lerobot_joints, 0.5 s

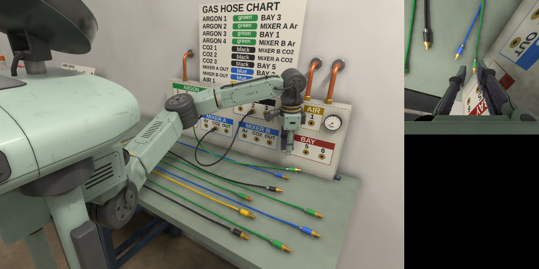R joints -15 107 81 71 -98 -99 4, 807 -226 110, 12 -3 -99, 87 49 9, 23. Torso joints 550. Base. Camera -8 -458 519, 73 55 -41, 60 -80 -1
{"j1.pos": -15.5, "j2.pos": 106.8, "j3.pos": 80.5, "j4.pos": 70.6, "j5.pos": -98.2, "j6.pos": -99.1, "j7.pos": 3.6, "grip.pos": 19, "t1.pos": 550.0, "forward.pos": 0.0, "left.pos": 0.0, "turn_left.pos": 0.0}

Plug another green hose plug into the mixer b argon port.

{"j1.pos": -18.1, "j2.pos": 104.7, "j3.pos": 81.2, "j4.pos": 74.8, "j5.pos": -95.8, "j6.pos": -96.9, "j7.pos": 3.7, "grip.pos": 17, "t1.pos": 550.0, "forward.pos": 0.1, "left.pos": 0.0, "turn_left.pos": 0.0}
